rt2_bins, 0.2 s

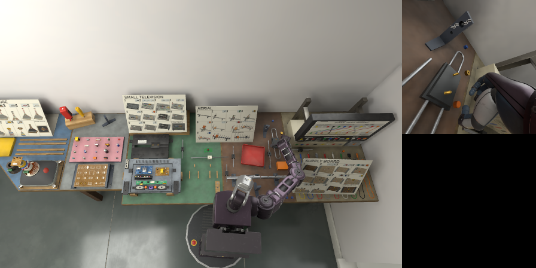R 599 -416 801, -7 -32 -95, 98 -18 -1, 14, tips 14 21 91, 14 58 92, 5 37 63, -8 34 56, -18 33 51. Base. Camera -174 149 2472, 43 2 -90, 7 -100 1

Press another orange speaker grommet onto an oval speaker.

0 127 123 111 128 127 128 212 128 128 128 128 128 128 128 128 128 128 128 128 128 128 128 128 128 128
